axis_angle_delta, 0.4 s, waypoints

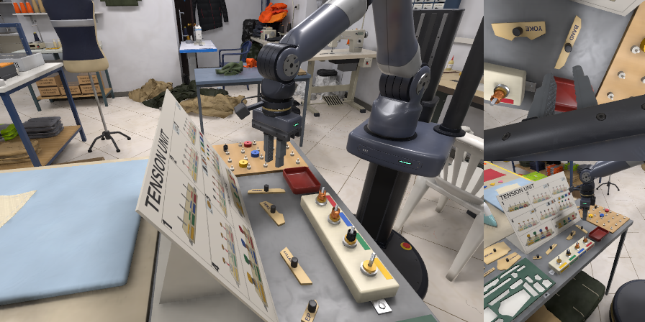R 554 -133 99, 0 0 -100, -14 -99 0, 24. Base. Camera 1023 185 419, -64 -58 -50, -66 75 -2

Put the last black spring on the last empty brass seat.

position: -4.4 -13.9 -2.6; rotation: 0.01 0.00 1.00 17.4
base: 0.0 0.0 0.0
